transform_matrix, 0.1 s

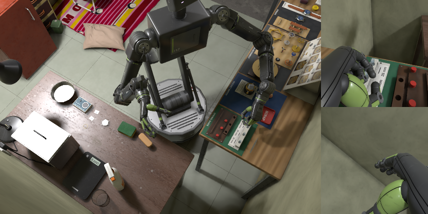R 492 -300 1216, 84 54 -7, 54 -84 6, 96, tips 15 -12 123, 21 106 124, 4 106 125, -13 107 122, -28 104 102. L 526 151 884, -8 -60 -80, -93 34 -16, 1, tips 18 -35 106, 19 -59 108, 6 -43 74, -10 -40 66, -22 -39 60. Base. Camera 946 -460 2338, -42 15 -90, 40 92 -3
right matrix: 0.027 0.543 0.840 0.492 0.085 -0.838 0.539 -0.300 0.996 0.057 -0.069 1.216; gripper: 0.096; thumb: 0.015 -0.012 0.123; index: 0.021 0.106 0.124; middle: 0.004 0.106 0.125; ring: -0.013 0.107 0.122; little: -0.028 0.104 0.102
left matrix: -0.361 -0.929 -0.084 0.526 -0.727 0.337 -0.599 0.151 0.584 -0.155 -0.797 0.884; gripper: 0.001; thumb: 0.018 -0.035 0.106; index: 0.019 -0.059 0.108; middle: 0.006 -0.043 0.074; ring: -0.010 -0.040 0.066; little: -0.022 -0.039 0.060
base: 0.000 0.000 0.000

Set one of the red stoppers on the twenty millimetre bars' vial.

right matrix: 0.027 0.543 0.840 0.492 0.085 -0.838 0.539 -0.300 0.996 0.057 -0.069 1.215
left matrix: -0.436 -0.898 -0.058 0.519 -0.777 0.409 -0.479 0.145 0.454 -0.164 -0.876 0.886; thumb: 0.018 -0.036 0.106; middle: 0.006 -0.044 0.074
